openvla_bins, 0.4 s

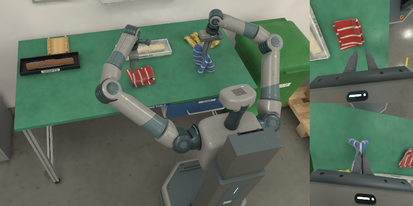R 298 -295 1717, -9 61 79, -97 14 -22, 4. L -127 -195 1628, -5 60 80, 23 78 -57, 29. Base. Camera 2195, 5 -60 -80

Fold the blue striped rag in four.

183 119 135 137 159 105 10 128 128 128 128 128 128 59 128 128 128
